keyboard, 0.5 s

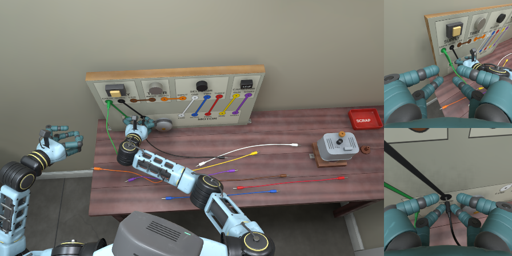R -202 1055 584, 10 48 87, 99 0 -12, 25, tips 19 -21 109, 19 21 110, -19 12 132, -19 -12 133. L -381 857 427, 41 42 81, 89 0 -45, 25, tips 19 20 109, 19 -21 109, -19 -17 131, -19 17 131. Base. Camera 1996, 0 89 46, 100 0 0

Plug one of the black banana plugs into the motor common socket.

R> w7 L> x1
